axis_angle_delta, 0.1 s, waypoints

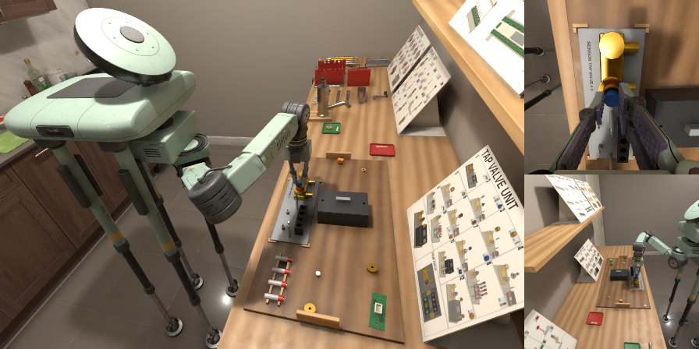R 565 78 99, 0 0 -100, 100 -1 0, 19. Base. Camera 723 -694 727, -28 75 -60, 96 26 -12

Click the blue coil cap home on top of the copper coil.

position: 0.0 0.0 -0.9; rotation: -0.38 -0.01 -0.93 0.4; gripper: 0.9
base: 0.0 -0.1 0.0
